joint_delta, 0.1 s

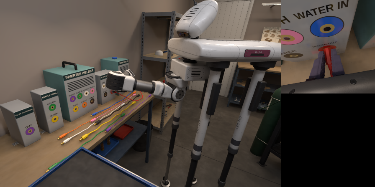R joints -13 104 93 129 124 71 -86, 590 -390 84, 52 -44 -73, -65 -76 0, 14. Torso joints 594. Base. Camera 613 781 558, -19 -90 -39, -98 19 3

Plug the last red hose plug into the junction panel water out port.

R498500499503499498503510 B500500500
